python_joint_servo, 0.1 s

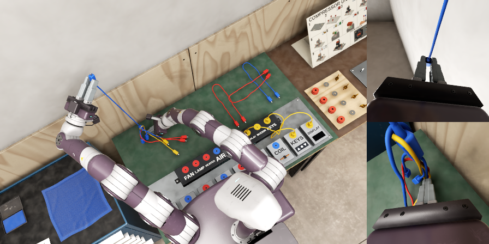R joints -18 73 18 51 -99 -30 -117, 608 109 24, 30 62 -73, 90 -43 1, 0. L joints 23 30 1 78 -65 -92 71, 586 195 662, 45 -79 42, 87 49 -1, 15. Torso joints 800. Base. Camera -95 110 1554, 39 -11 -91, -50 -86 -12
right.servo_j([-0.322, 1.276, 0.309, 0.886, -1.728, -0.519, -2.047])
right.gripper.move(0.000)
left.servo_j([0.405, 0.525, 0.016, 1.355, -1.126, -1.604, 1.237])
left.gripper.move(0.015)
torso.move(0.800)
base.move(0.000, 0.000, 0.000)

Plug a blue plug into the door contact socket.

right.servo_j([-0.325, 1.289, 0.301, 0.887, -1.746, -0.511, -2.029])
left.servo_j([0.411, 0.516, 0.000, 1.338, -1.115, -1.594, 1.276])
left.gripper.move(0.000)
